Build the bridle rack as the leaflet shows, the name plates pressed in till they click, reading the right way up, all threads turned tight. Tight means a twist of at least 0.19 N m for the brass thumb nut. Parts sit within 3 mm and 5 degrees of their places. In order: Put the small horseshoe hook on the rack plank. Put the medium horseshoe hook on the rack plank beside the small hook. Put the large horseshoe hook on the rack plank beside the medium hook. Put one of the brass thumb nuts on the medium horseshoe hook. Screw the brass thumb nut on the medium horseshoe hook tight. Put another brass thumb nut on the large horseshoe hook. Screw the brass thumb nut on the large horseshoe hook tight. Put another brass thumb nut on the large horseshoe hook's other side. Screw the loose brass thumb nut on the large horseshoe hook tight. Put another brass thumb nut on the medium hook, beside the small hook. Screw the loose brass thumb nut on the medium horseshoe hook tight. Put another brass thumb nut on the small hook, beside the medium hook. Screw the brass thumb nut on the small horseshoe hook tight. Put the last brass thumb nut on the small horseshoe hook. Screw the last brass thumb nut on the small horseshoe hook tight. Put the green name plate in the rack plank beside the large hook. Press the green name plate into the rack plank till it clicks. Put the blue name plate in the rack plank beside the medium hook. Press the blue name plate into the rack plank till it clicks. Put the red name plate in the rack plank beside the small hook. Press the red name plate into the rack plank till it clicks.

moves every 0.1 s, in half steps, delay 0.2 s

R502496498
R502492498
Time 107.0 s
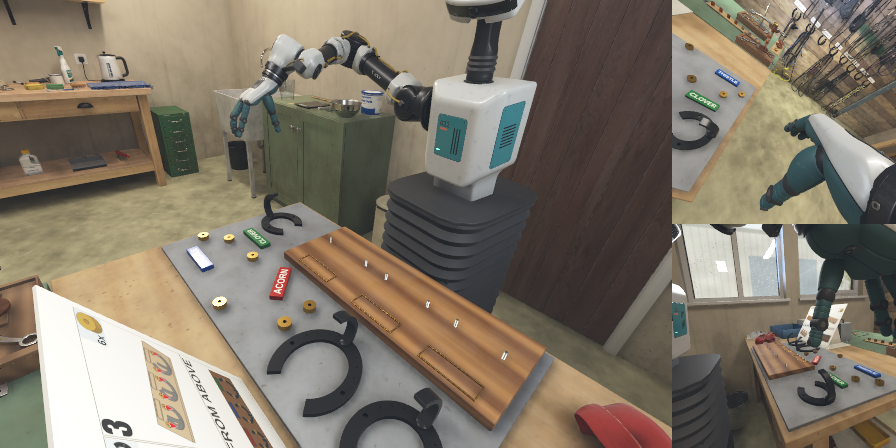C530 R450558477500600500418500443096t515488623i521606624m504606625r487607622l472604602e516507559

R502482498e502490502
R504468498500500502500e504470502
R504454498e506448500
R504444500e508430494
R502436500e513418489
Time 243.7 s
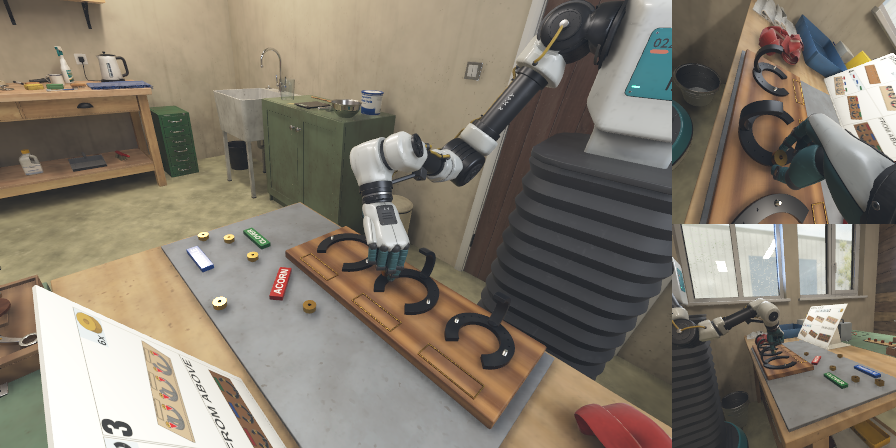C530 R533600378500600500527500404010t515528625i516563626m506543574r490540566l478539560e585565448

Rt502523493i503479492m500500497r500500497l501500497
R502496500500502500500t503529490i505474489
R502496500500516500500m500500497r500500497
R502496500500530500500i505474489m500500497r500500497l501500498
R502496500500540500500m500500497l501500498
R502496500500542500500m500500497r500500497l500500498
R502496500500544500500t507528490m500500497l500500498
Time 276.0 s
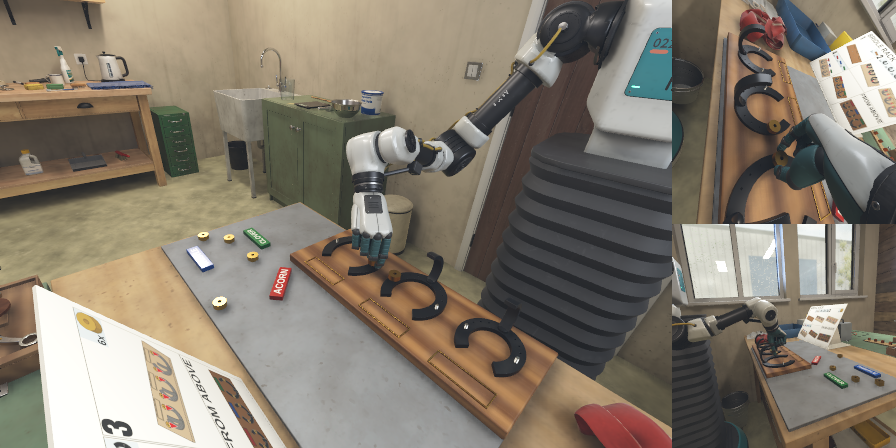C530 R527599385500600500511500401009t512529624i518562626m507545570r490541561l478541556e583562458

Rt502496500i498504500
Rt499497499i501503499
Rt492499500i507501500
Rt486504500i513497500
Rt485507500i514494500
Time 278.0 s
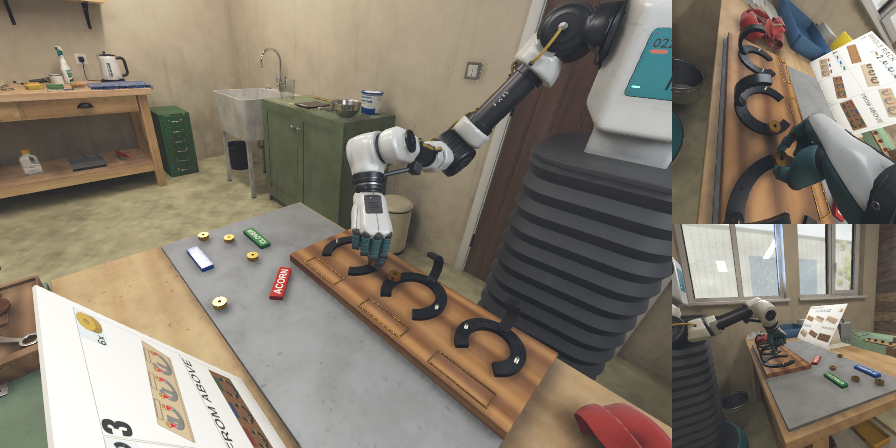C530 R527599385500600500511500401010t513528625i517562626m507545570r490541561l478541556e583562458

Rt500496499
Rt495498499i505502499
Rt488501500i511499500
Rt485506500i515495500
Rt488508500i511493500
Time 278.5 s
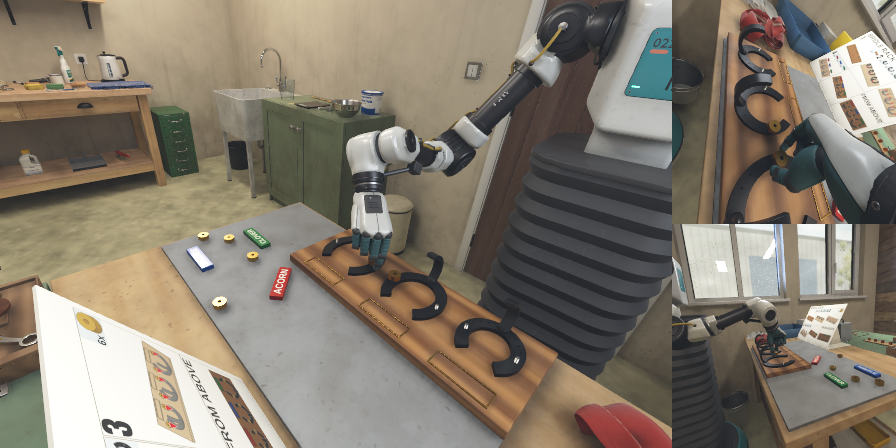C530 R527599386500600500511500401015t516525624i516566626m507545570r490541561l478541556e583562458

Rt496509500i504492499
Rt504510499i497491498
Rt508510499i494490497
Rt510507499i495493498
Ri495493498
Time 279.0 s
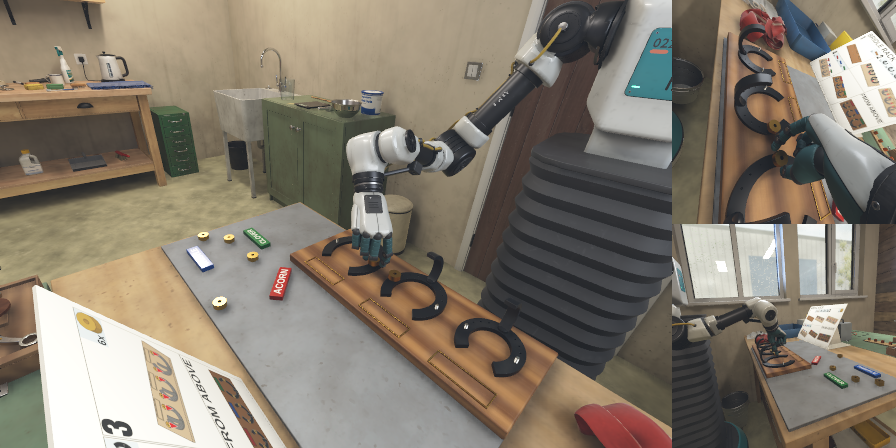C530 R527599386500600500511500401002t501534624i530557625m507545570r490541561l478541556e583562458

Rt509506499i495493498
Rt510506498i494494497
Rt511507498i494494497
R502498500t512508498i494493497
Rt512509498i494492497
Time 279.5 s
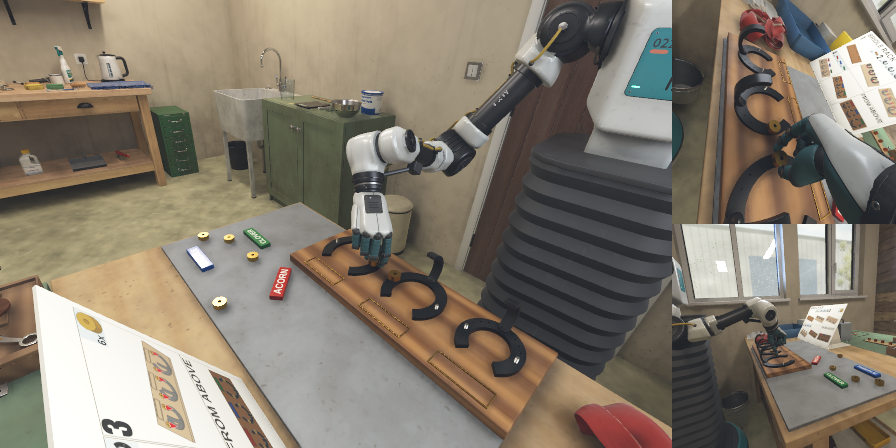C530 R527599385500600500511500401005t504532624i526558626m507545570r490541561l478541556e583562458

Rt511510497i495491497
Rt510511497
Rt505501499i498500499
Rt503498500i498503500
Rt502496500i499504500
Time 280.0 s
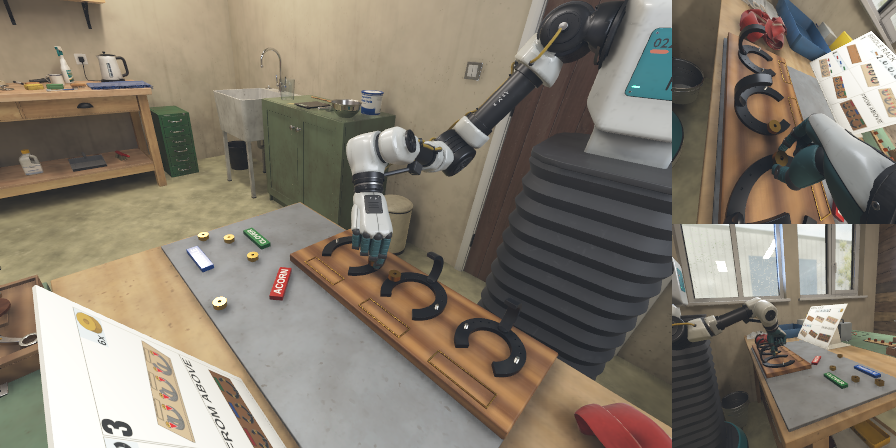C530 R527599385500600500511500401010t515529625i516562626m507545570r490541561l478541556e583562458

Rt497497500i502503500
Rt491499500i509500500
Rt485504500i513496500
Rt485507500i513493500
Rt492508499i507492499
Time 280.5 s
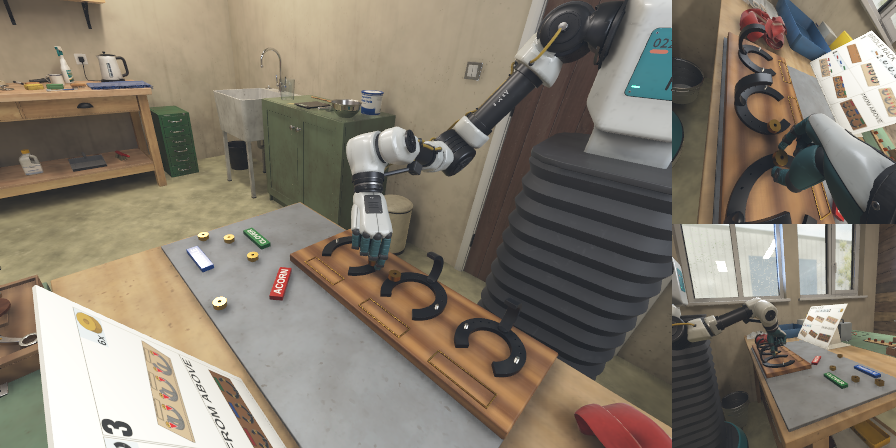C530 R527599386500600500511500401015t511525625i521566626m507545570r490541561l478541556e583562458

Rt501509499i500491498
Rt508511499i495490498
Rt509510499i494491498
Rt509506499i495493498
Rt509506499i495494497
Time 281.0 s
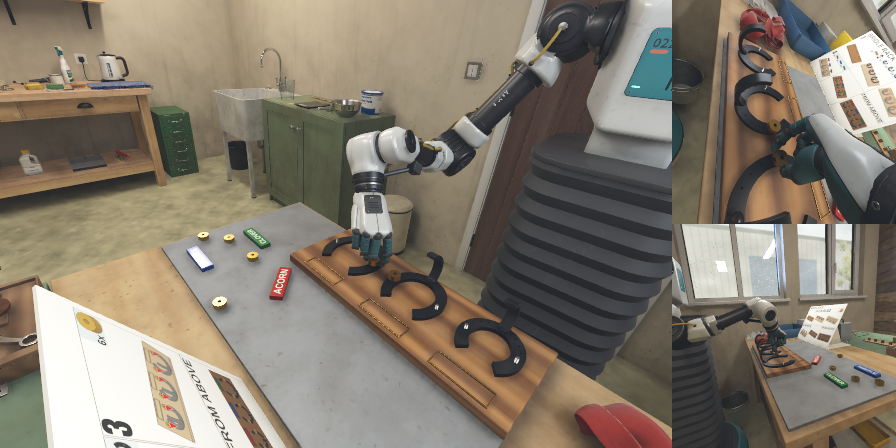C530 R527599386500600500511500401002t502534624i529556625m507545570r490541561l478541556e583562458

Rt510506499i495494497
Rt511506498i494494497
Rt512507498i494493497
Rt512508498i493493497
Rt511509498i494491497
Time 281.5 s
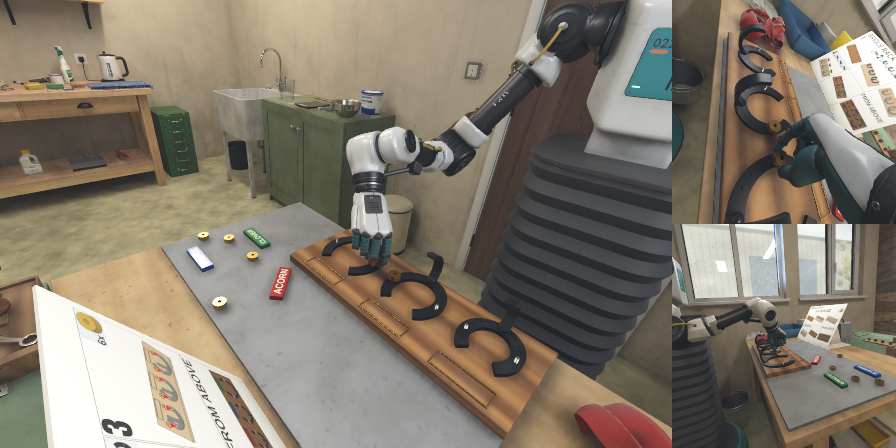C530 R527599386500600500511500401006t506531624i524560626m507545570r490541561l478541556e583562458

Rt510510497
Ri498490497
Rt503499499i498501499
Rt502496500i499504500
Rt499496500i501504500
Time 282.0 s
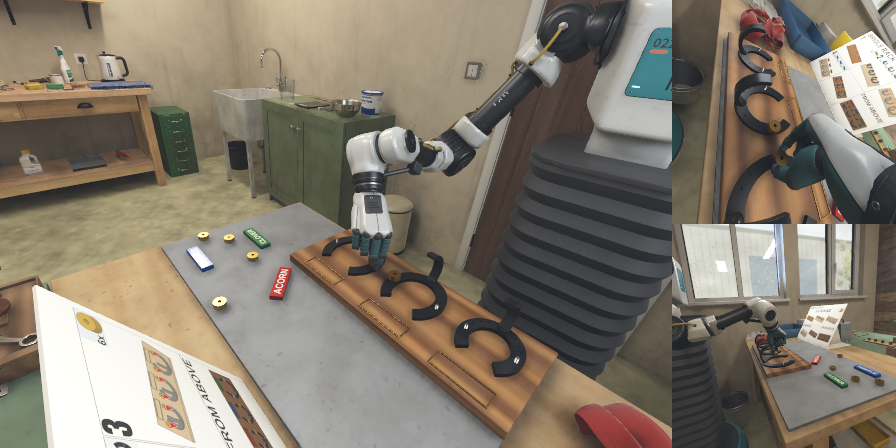C530 R527599386500600500511500401010t515529625i516563626m507545570r490541561l478541556e583562458

Rt493498500i506502500
Rt487502500i512498500
Rt485506500i514494500
Rt490508500i510492500
Rt498509500i503492499
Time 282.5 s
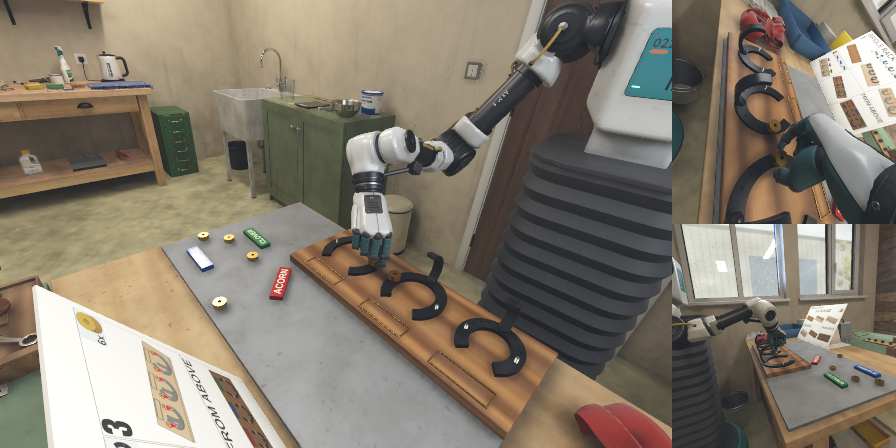C530 R527599386500600500511500401014t507526624i524565626m507545570r490541561l478541556e583562458

Rt505510499i496490498
Rt508510498i493490497
Rt509507499i495493498
Rt509506499i495493497
Rt509506499i495493497
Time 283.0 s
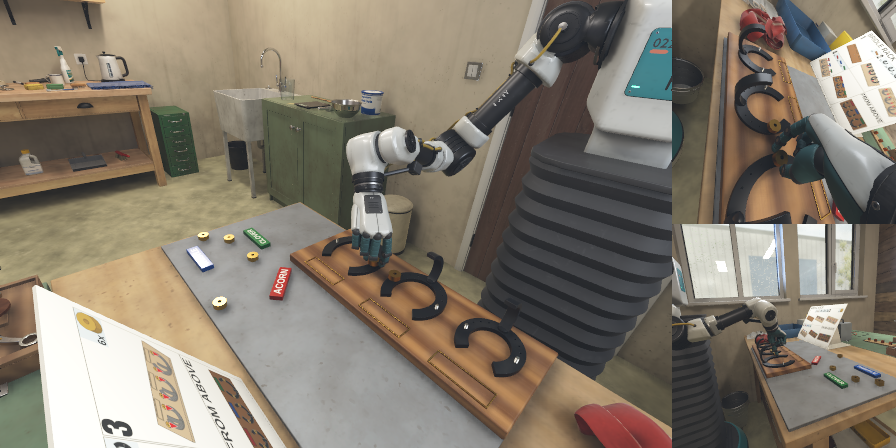C530 R527599386500600500511500401002t502534624i528557626m507545570r490541561l478541556e583562458

Rt510506498i494494497
Rt511507498i494493497
Rt512508498i494493497
Rt511509498i494492497
Rt511510497i495491497
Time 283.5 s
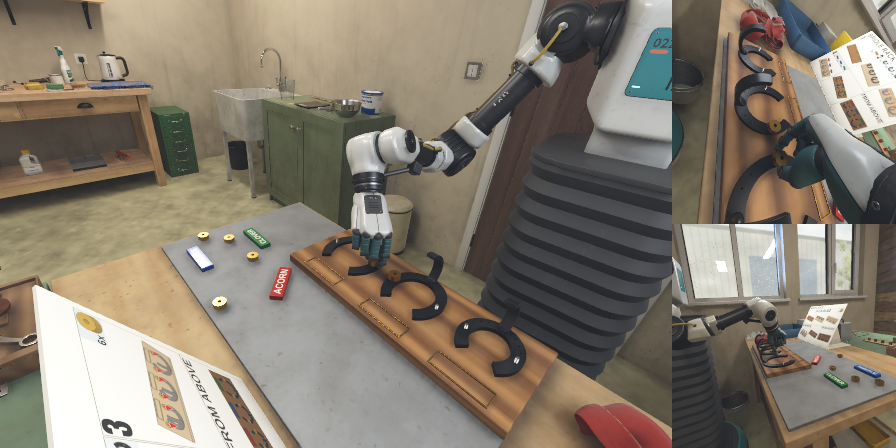C530 R527599386500600500511500401007t507530624i523561626m507545570r490541561l478541556e583562458

hold
Rt505500499i498500499
Rt502497500i499503500
Rt501496500i500504500
Rt496497500i504502500
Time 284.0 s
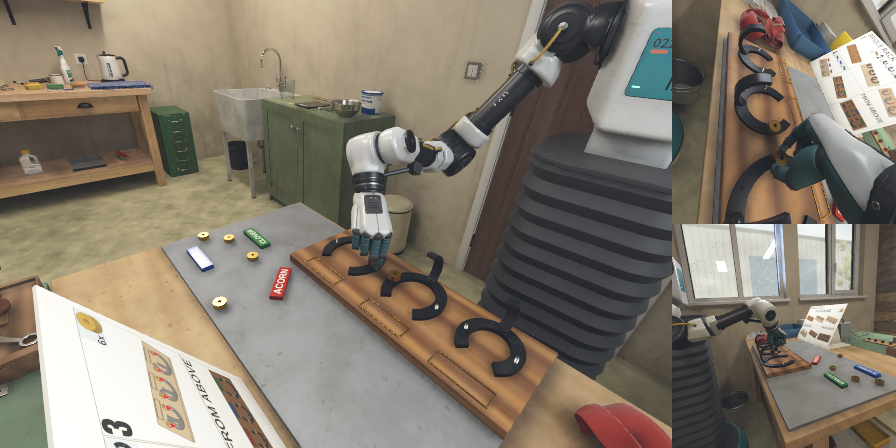C530 R527599386500600500511500401011t517528624i515564626m507545570r490541561l478541556e583562458

Rt489500500i510499500
Rt485505500i514495500
Rt486508500i512493500
Rt494509499i505493499
Rt503510499i498491498
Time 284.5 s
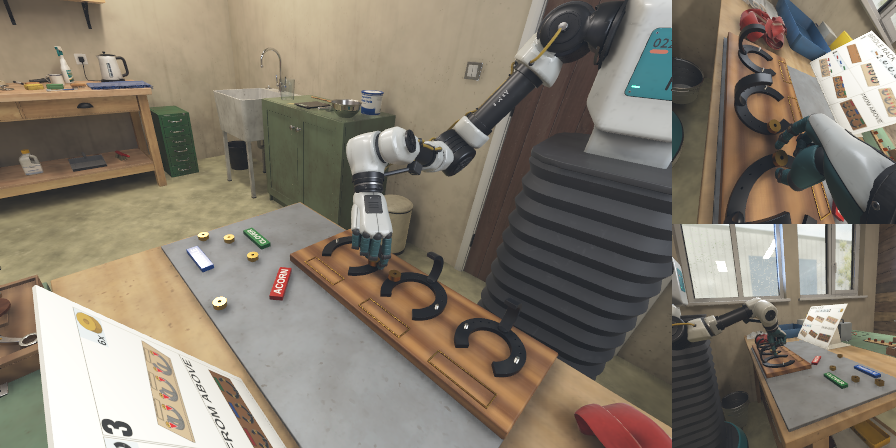C530 R527599386500600500511500401012t504527625i527563626m507545570r490541561l478541556e583562458

Rt508510499i494490497
Rt510507500
Ri495493498
Rt509506499i495493498
Rt510506498i494494497
Rt511506498i494493497
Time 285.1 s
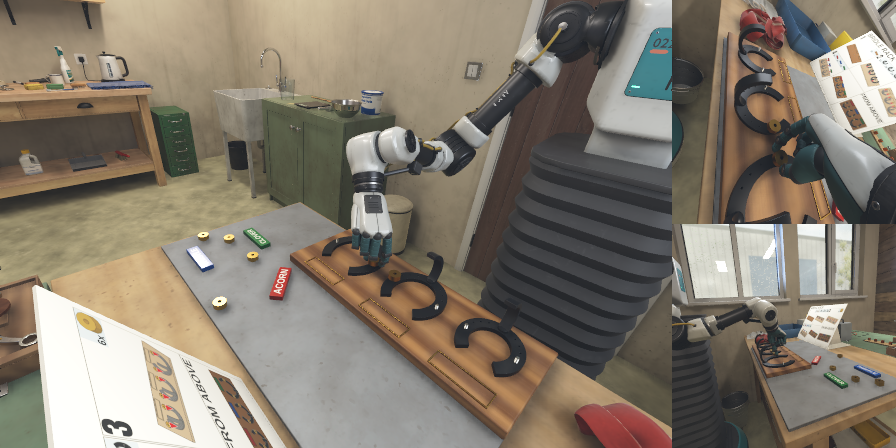C530 R527599386499600500511500401002t503534625i528557625m507545570r490541561l478541556e583562458

Rt512507498i494493497
Rt512508498i494492497
Rt511510497i494491497
R502498500t510511497
Rt505501499i497500499
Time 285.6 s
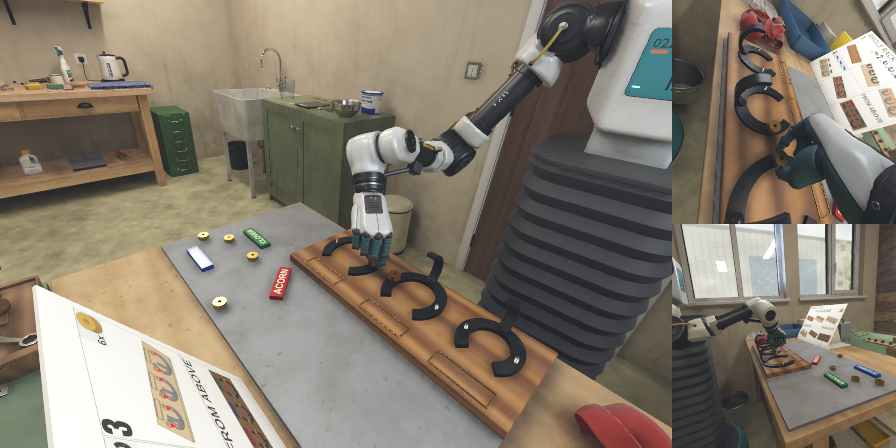C530 R527599386500600500511500401009t509529625i521561626m507545570r490541561l478541556e583562458

Rt503498499i499502499
Rt502496500i500504500
Rt499497500i502503500
Rt492499500i507501500
Rt486503500i512497500
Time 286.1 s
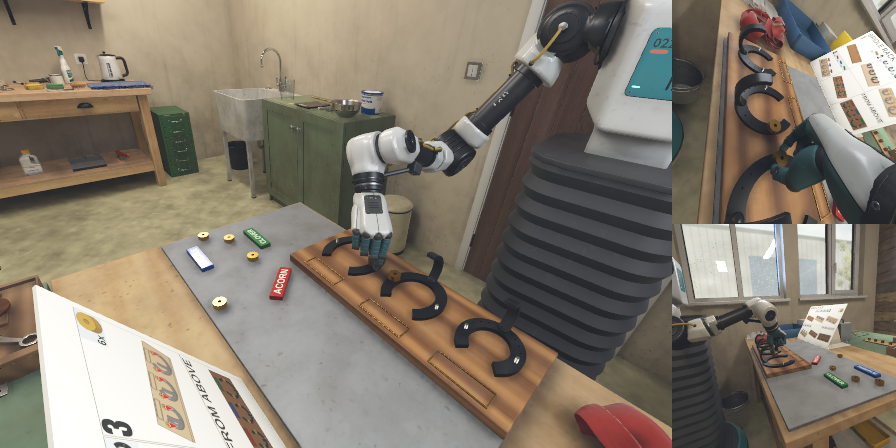C530 R527599386500600500511500401013t517527624i515565625m507545570r490541561l478541556e583562458

Rt485507500i514493500
Rt491508500i509492500
Rt499509500i501491499
Rt506510499i495490498
Rt508510499i493490497
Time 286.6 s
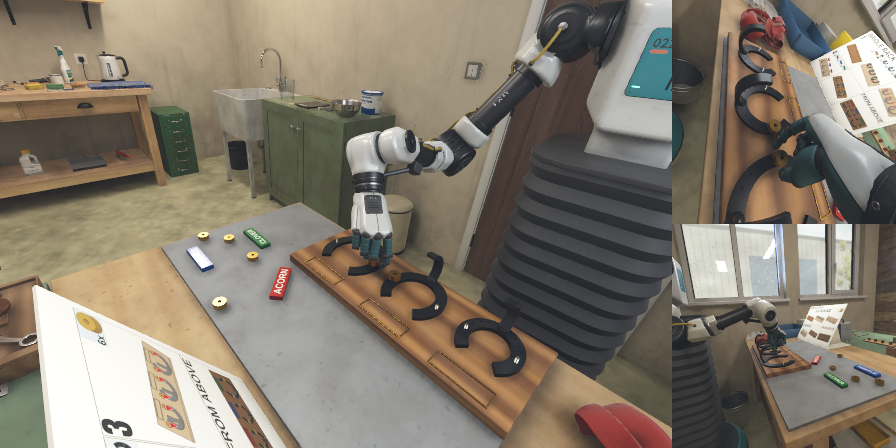C530 R527599386500600500511500401007t501531624i531561626m507545570r490541561l478541556e583562458

Rt509507499i495493498
Rt509506499i495494497
Rt510506498i495494497
Rt511506498i495494497
Rt511507498i494493497
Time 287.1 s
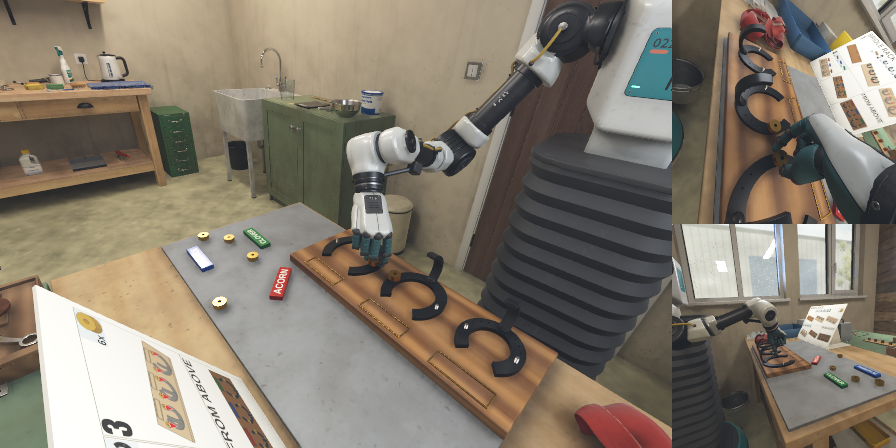C530 R527599386500600500511500401003t503533624i527558626m507545570r490541561l478541556e583562458

Rt512508498i494493497
Rt511509498i494492497
Rt510510497i495491497
Rt508511497
Rt504499499i498501499
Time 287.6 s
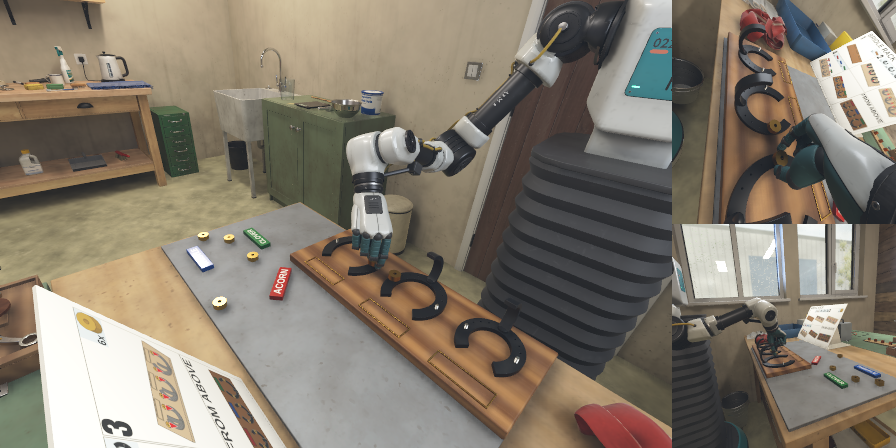C530 R527599386500600500511500401010t512529625i518562626m507545570r490541561l478541556e583562458

Rt502496500i499504500
Ri500504500
Rt495498500i505502500
Rt488502500i511498500
Rt485506500i515494500
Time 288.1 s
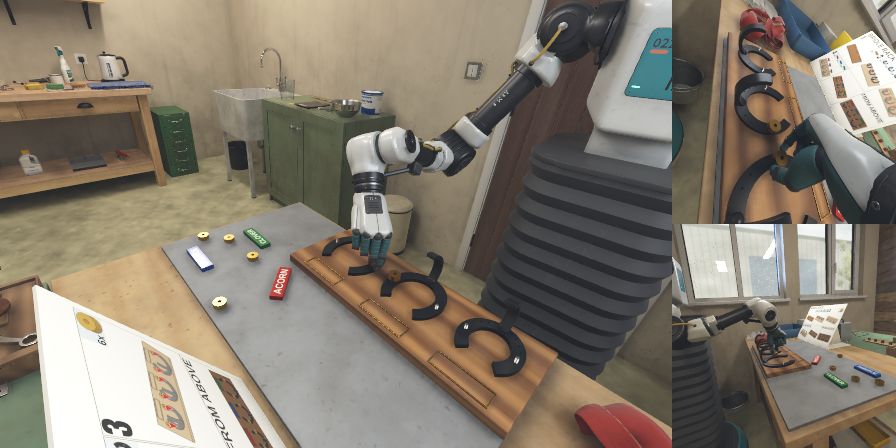C530 R527599386500600500511500401015t517526624i515566626m507545570r490541561l478541556e583562458

Rt488508500i511492500
Rt496508499i504492499
Rt504509499i497491498
Rt508510498i494490497
Rt509507500
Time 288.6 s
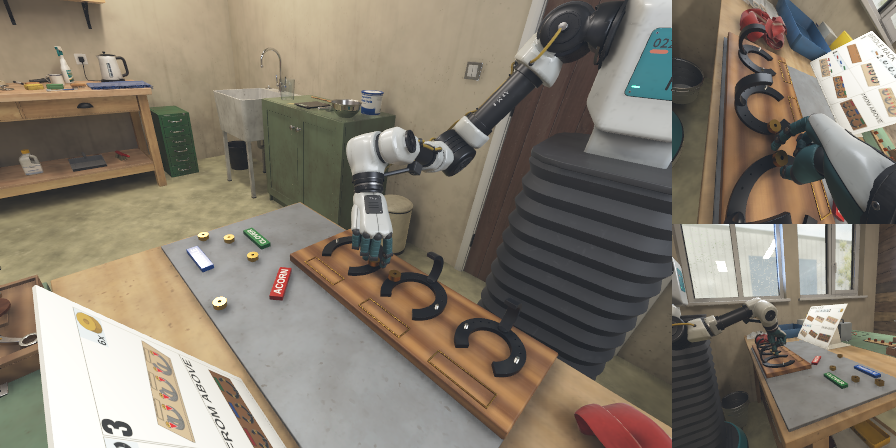C530 R527599386500600500511500401003t501533624i530558625m507545570r490541561l478541556e583562458

Ri495493498
Rt509506499i494494498
R502498498t510506498i494494497
Rt512507498i494494497
Rt512508498i494493497
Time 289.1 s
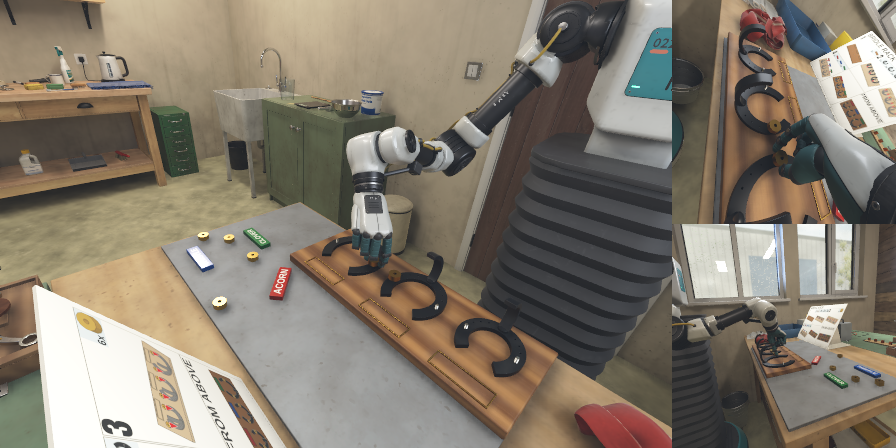C530 R527599386500600500511500401004t504533625i526558626m507545570r490541561l478541556e583562458

Rt512509497i494492497
Rt510510497i494491497
Rt508511497
Rt503501499i498500499
Rt500498499i499503499
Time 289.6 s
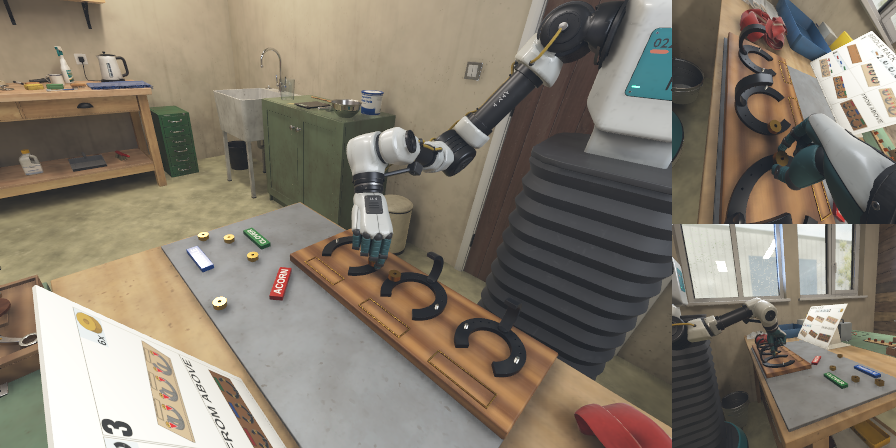C530 R527599386500600500511500401010t516528625i516562626m507545570r490541561l478541556e583562458

Rt499496500i499504500
Rt496497500i503503500
Rt490500500i509500500
Rt486504500i514496500
Rt486507500i513493500
